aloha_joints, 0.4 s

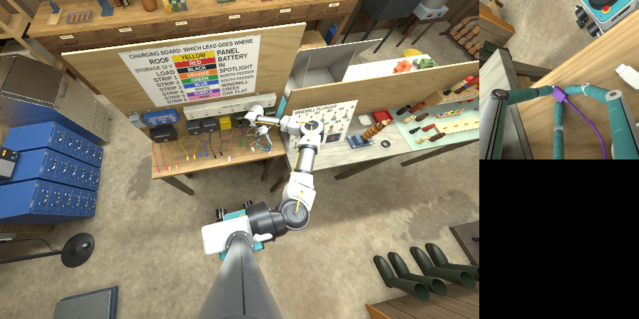R joints 89 40 -113 88 103 -98 22, 475 -331 16, -52 -23 -82, 75 34 -57, 24, tips 0 -18 199, 16 9 199, -16 8 199. Torso joints 429. Base. Camera 40 -22 1049, 36 -9 -93, -24 -97 0
[1.551, 0.706, -1.970, 1.528, 1.789, -1.712, 0.376, 0.13, 0.000, -0.018, 0.199, 0.016, 0.009, 0.199, -0.016, 0.008, 0.199, 0.429, 0.000, 0.000, 0.000]

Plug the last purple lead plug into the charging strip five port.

[1.549, 0.708, -1.970, 1.529, 1.787, -1.709, 0.376, 0.06, 0.000, -0.011, 0.197, 0.006, 0.003, 0.195, -0.005, 0.003, 0.196, 0.429, 0.000, 0.000, 0.000]
